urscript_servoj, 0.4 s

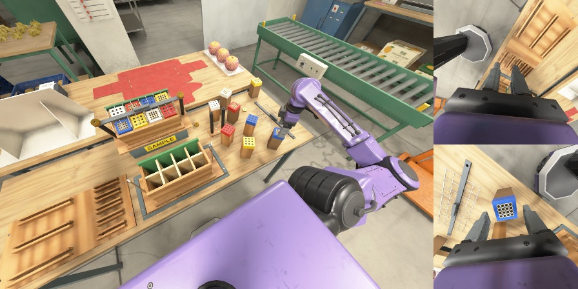R joints 135 118 54 117 -59 -129 8, 330 -520 139, 0 1 -100, -67 74 0, 72. L joints 131 98 83 131 4 -165 43, 310 383 323, 0 0 -100, 94 35 0, 26. Torso joints 768. Base. Head -31 57. Camera 111 -36 664, 47 -28 -83, -51 -86 0
servoj([2.3492, 2.0636, 0.9389, 2.0399, -1.0298, -2.2438, 0.1312]) # right
rq_move(60) # right
servoj([2.2825, 1.7169, 1.4422, 2.2790, 0.0633, -2.8745, 0.7430]) # left
rq_move(185) # left
set_torso([0.768])
set_base([0.000, 0.000, 0.0000])
set_head([-0.5355, 0.9868])

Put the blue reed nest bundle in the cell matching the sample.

servoj([2.3805, 2.0954, 0.8648, 2.0309, -1.1189, -2.1870, 0.0792]) # right
servoj([2.2847, 1.7188, 1.4387, 2.2801, 0.0594, -2.8722, 0.7398]) # left
set_base([0.000, 0.000, -0.0003])
